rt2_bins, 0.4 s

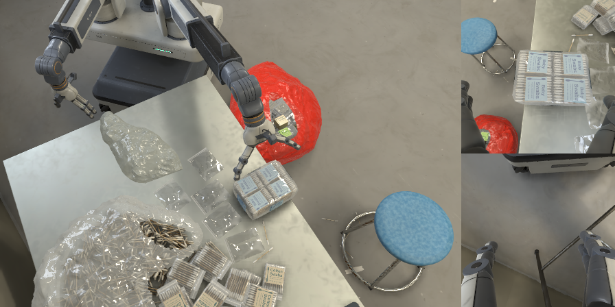R 482 -131 384, 0 0 -100, 0 100 0, 126, tips 0 -75 146, 12 74 147, -12 74 147. L 636 660 613, 37 40 -84, 73 -68 -1, 126, tips 0 102 126, 12 -102 129, -12 -102 129. Camera 1152 691 1597, -47 -13 -88, -27 96 0

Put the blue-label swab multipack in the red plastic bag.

0 128 128 128 128 128 128 0 128 128 128 128 128 128 128 128 128 145 117 126 128 128 128 0 128 128 128 128 128 128 128 128 128
